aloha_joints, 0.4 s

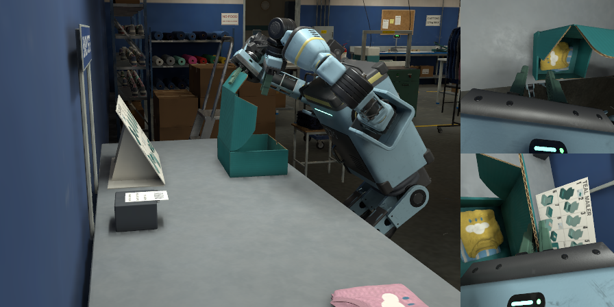R joints 145 22 -72 100 79 -79 -17, 552 16 328, 62 41 -67, 74 -1 68, 8. L joints 153 45 -76 96 -66 103 48, 488 210 323, 20 -23 -95, -21 -96 19, 34. Torso joints 306. Base. Camera 965 1810 515, -21 -95 -24, -98 22 0
[2.669, 0.792, -1.325, 1.668, -1.151, 1.806, 0.842, 0.31, 2.534, 0.385, -1.262, 1.737, 1.381, -1.371, -0.294, 0.07, 0.306, 0.000, 0.000, 0.000]

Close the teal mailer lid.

[2.669, 0.791, -1.325, 1.667, -1.151, 1.806, 0.841, 0.31, 2.514, 0.435, -1.315, 1.932, 1.111, -1.305, -0.184, 0.07, 0.306, 0.000, 0.000, 0.000]
